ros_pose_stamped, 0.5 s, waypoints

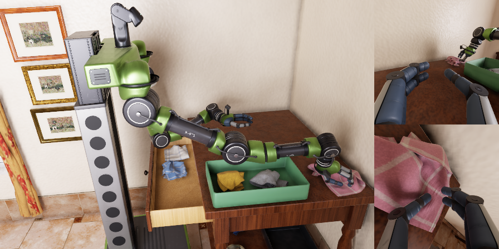R 864 -340 787, 70 -12 -71, 52 -59 62, 20, tips 0 -19 145, 12 17 147, -12 18 147. L 612 104 891, 82 -57 2, -57 -82 -8, 30, tips 0 24 146, 12 -23 147, -12 -23 147. Base. Camera 115 -1173 1542, 12 89 -43, 99 -16 -5
right_pose: {position: {x: 0.8640, y: -0.3402, z: 0.7866}, orientation: {x: 0.835, y: 0.395, z: 0.314, w: 0.220}}
right_gripper: {position: 0.0199}
right_thumb: {thumb_x: 0.0000, thumb_y: -0.0192, thumb_z: 0.1455}
right_index: {index_x: 0.0115, index_y: 0.0174, index_z: 0.1467}
right_middle: {middle_x: -0.0115, middle_y: 0.0181, middle_z: 0.1469}
left_pose: {position: {x: 0.6118, y: 0.1043, z: 0.8912}, orientation: {x: 0.659, y: -0.236, z: 0.690, w: 0.185}}
left_gripper: {position: 0.0296}
left_thumb: {thumb_x: 0.0000, thumb_y: 0.0239, thumb_z: 0.1457}
left_index: {index_x: 0.0115, index_y: -0.0226, index_z: 0.1470}
left_middle: {middle_x: -0.0115, middle_y: -0.0229, middle_z: 0.1467}
base: {forward: 0.0000, left: 0.0000, turn_left: 0.000}

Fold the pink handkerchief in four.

right_pose: {position: {x: 0.8603, y: -0.3646, z: 0.7859}, orientation: {x: 0.803, y: 0.441, z: 0.320, w: 0.241}}
right_gripper: {position: 0.0222}
right_thumb: {thumb_x: 0.0000, thumb_y: -0.0216, thumb_z: 0.1462}
right_index: {index_x: 0.0115, index_y: 0.0178, index_z: 0.1468}
right_middle: {middle_x: -0.0115, middle_y: 0.0179, middle_z: 0.1470}
left_pose: {position: {x: 0.6120, y: 0.1042, z: 0.8910}, orientation: {x: 0.659, y: -0.236, z: 0.690, w: 0.185}}
left_thumb: {thumb_x: 0.0000, thumb_y: 0.0240, thumb_z: 0.1457}
left_index: {index_x: 0.0115, index_y: -0.0227, index_z: 0.1470}
left_middle: {middle_x: -0.0115, middle_y: -0.0230, middle_z: 0.1466}
